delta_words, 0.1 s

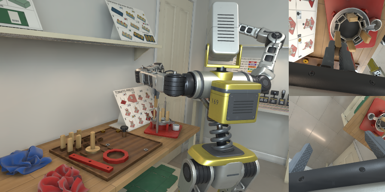R 502 4 1338, 0 100 0, -97 0 -26, 110. L 96 288 1435, 0 100 0, 81 0 -59, 11. Base. Camera 522, 1 20 98, 100 -4 0

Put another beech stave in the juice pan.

R right 0 L down 4 close 11 B500500500
